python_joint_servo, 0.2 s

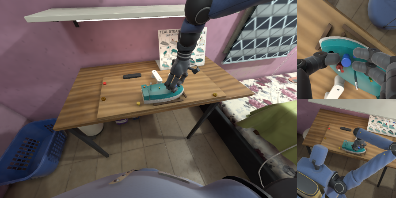R joints 136 33 -121 131 -64 25 47, 573 -137 99, 2 -2 -100, -72 70 -3, 24, tips 0 -24 158, 15 22 160, -15 23 160. Torso joints 466. Base. Head 3 48. Camera 134 -1 480, 67 3 -74, 5 -100 0
arm.servo_j([2.372, 0.576, -2.117, 2.278, -1.118, 0.432, 0.820])
arm.gripper.move(0.024)
arm.move_thumb(0.000, -0.024, 0.158)
arm.move_index(0.015, 0.022, 0.160)
arm.move_middle(-0.015, 0.023, 0.160)
torso.move(0.466)
base.move(0.000, 0.000, 0.000)
head.move(0.045, 0.837)

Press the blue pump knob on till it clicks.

head.move(0.045, 0.836)
